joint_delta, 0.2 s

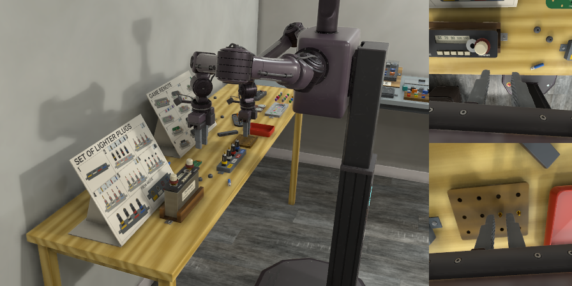R joints 90 54 -122 104 -59 -8 -42, 417 -270 840, 0 0 -100, 1 -100 0, 16. L joints 120 63 -124 121 -78 8 142, 400 277 1009, 0 0 -100, -6 -100 0, 32. Torso joints 784. Base. Camera -217 1651 1661, 35 -85 -40, -92 -39 1

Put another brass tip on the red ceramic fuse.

R482493497485517492492500 L500500500501500499500500 B500500500
